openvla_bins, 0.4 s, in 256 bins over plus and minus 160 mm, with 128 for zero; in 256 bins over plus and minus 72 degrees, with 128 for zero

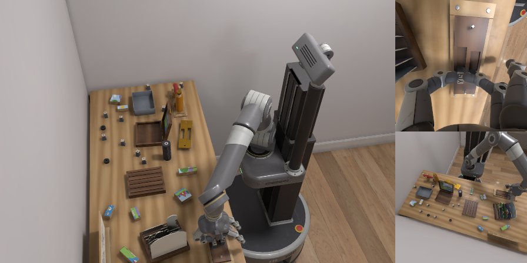R 62 411 1554, 4 68 73, 98 -16 10, 8, tips 0 -18 158, 30 105 171, 0 13 160, -30 105 171. Base. Camera 1433, 1 -71 -71

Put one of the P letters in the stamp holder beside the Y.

128 128 128 128 128 128 33 128 121 128 128 131 126 128 135 129 128 130 126 128 128 128
